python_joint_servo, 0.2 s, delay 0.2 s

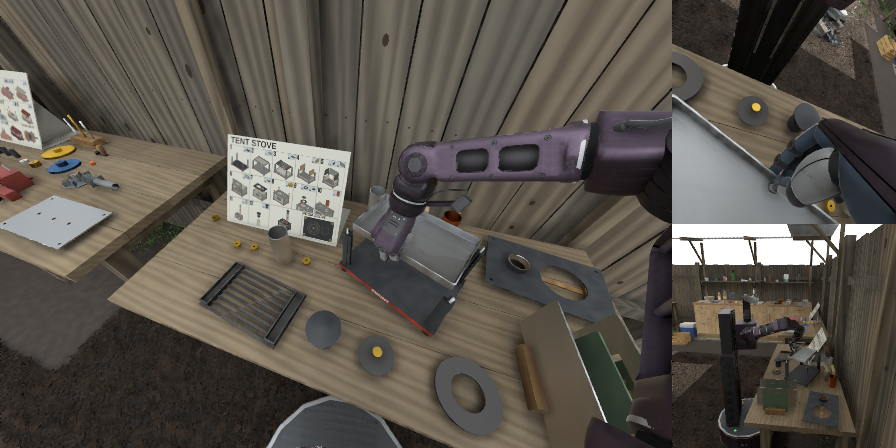R joints 118 29 -124 102 130 -66 -89, 437 -81 920, 27 -21 -94, -75 56 -34, 0, tips 12 34 104, 20 43 104, 5 45 105, -9 36 47, -18 35 43. Torso joints 585. Base. Head 8 46. Camera 132 9 1307, 69 9 -72, 13 -99 0
arm.servo_j([2.058, 0.498, -2.169, 1.778, 2.264, -1.151, -1.557])
arm.gripper.move(0.000)
arm.move_thumb(0.012, 0.034, 0.104)
arm.move_index(0.020, 0.043, 0.104)
arm.move_middle(0.005, 0.045, 0.105)
arm.move_ring(-0.009, 0.036, 0.047)
arm.move_little(-0.018, 0.035, 0.043)
torso.move(0.585)
base.move(0.000, 0.000, 0.000)
head.move(0.132, 0.797)

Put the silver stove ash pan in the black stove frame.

arm.servo_j([2.020, 0.491, -2.179, 1.753, 2.231, -1.133, -1.568])
arm.move_thumb(0.019, 0.073, 0.077)
arm.move_index(0.014, 0.024, 0.093)
arm.move_middle(0.003, 0.026, 0.092)
arm.move_ring(-0.009, 0.035, 0.047)
arm.move_little(-0.018, 0.034, 0.043)
